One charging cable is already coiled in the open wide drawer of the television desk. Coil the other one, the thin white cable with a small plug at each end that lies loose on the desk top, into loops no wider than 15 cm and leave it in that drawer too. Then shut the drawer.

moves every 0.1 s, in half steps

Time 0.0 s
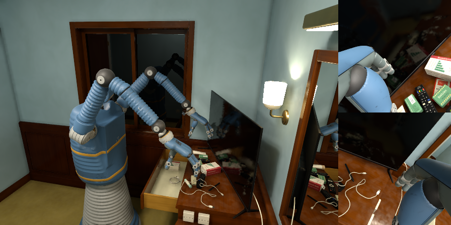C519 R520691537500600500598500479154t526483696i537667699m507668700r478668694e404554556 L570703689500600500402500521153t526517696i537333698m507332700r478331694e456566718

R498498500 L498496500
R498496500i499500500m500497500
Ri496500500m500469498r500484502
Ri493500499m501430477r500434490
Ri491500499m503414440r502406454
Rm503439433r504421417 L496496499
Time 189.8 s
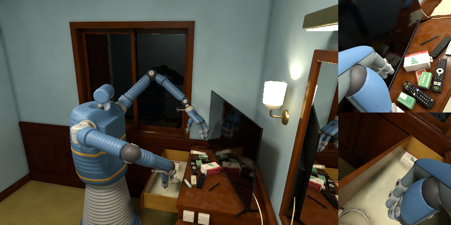C519 R491782617494600504503496600000t526565697i542583699m511583699r482566597e444654514 L561703696500600500424500565153t526517696i537333698m507332700r478331694e455577759

R431550528513490511500
R445550521510494508500
R460552511510498506500
R472546502
R483536496
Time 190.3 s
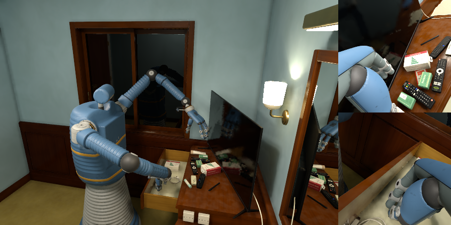C519 R480794622488599511499489599000t526565697i542583699m511583699r482566597e442668513 L561702696500600500424500565153t526517696i537333698m507332700r478331694e455577759

R489522488
R492512481
R492502473
R489502468t501505499i499497499m500498499
R488502464t501509497i498493498m499496498r500500498
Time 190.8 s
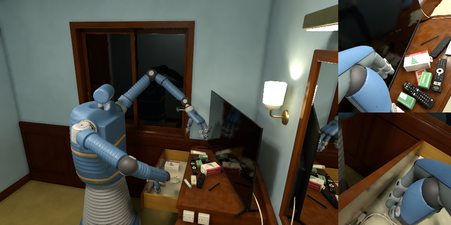C519 R478797618488599512499488599000t526566697i542583699m511584698r482566597e440670510 L561702696500600500424500565153t526517696i537333698m507332700r478331694e455577759

R486502464t501510497i498492498m499495498r500501496
R487500468r500501496
R488500476r500501496
R494500485r500501497
R499498494
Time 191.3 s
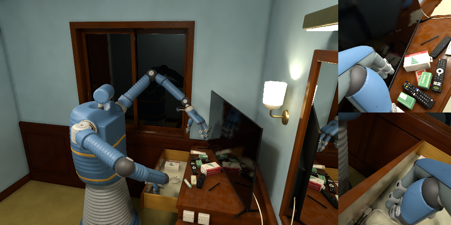C519 R476797612488599512499488599000t526567697i541581700m510583698r482568591e436670506 L561702696500600500424500565153t526517696i537333698m507332700r478331694e455577759

R505488503498500498500r500501499
R510474510495500497500
R525452513492500494500e521462518
R543434507490502492500e525438521
R559422497488504491500e526428523
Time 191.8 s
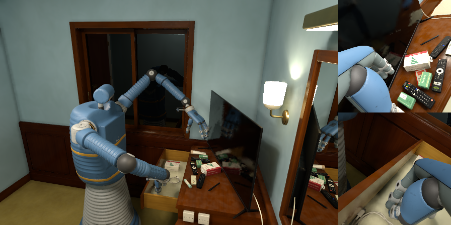C519 R480791614491599508500492600000t526566697i541581700m510582698r482569590e439662508 L561702696500600500424500565153t526517696i537333698m507332700r478331694e455577759

R569418486486506491500
R567422480488508491500
R561434478491508490500i499496498
R543452482496506491500t501504499i500499499m500499500r499501497
R527468486t501500501i500501500m501501501r500501499
